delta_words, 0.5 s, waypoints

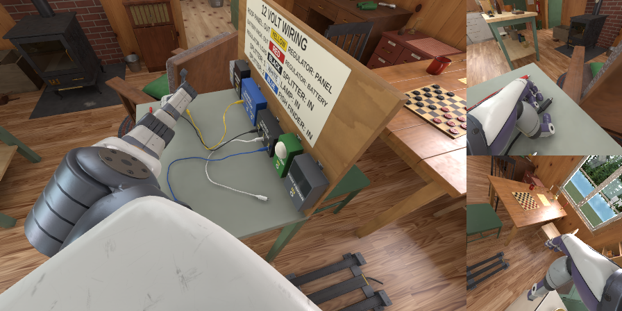R 615 57 -140, 0 100 0, 69 0 72, 96, tips 15 -12 123, 21 106 124, 4 106 125, -13 107 122, -28 104 102. L -295 620 797, 0 85 53, 100 0 1, 18, tips 18 -24 106, 17 -70 107, 6 -44 74, -10 -40 66, -22 -39 60. Base. Head 44 52. Camera 617, 0 79 62, 100 0 0

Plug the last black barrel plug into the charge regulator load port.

R away 1 L down 3 tipaway 0 close 7t499496500i501507500m500501500l500500500 B500500500 E498500
